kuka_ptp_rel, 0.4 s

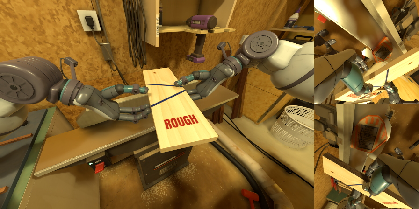R joints 118 65 -72 119 133 -66 128, 589 -78 1059, -21 98 0, 1 0 -100, 13, tips 21 41 153, 28 74 154, 6 74 154. L joints 87 64 -37 142 101 -58 171, 524 43 1053, 19 -98 4, -2 4 100, 50, tips 22 -23 153, 30 -93 155, 5 -93 154. Torso joints 301. Base. Head 0 40. Camera 259 -1 1259, 76 0 -64, 0 -100 0

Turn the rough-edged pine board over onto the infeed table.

R: PTP_REL {A1 -0.03, A2 -0.05, A3 0.00, A4 -0.24, A5 0.09, A6 -0.12, A7 -0.15}
R: GRIP(0.0)
L: PTP_REL {A1 10.46, A2 1.34, A3 -12.21, A4 -0.48, A5 0.10, A6 5.28, A7 0.60}
L: GRIP(49.6)
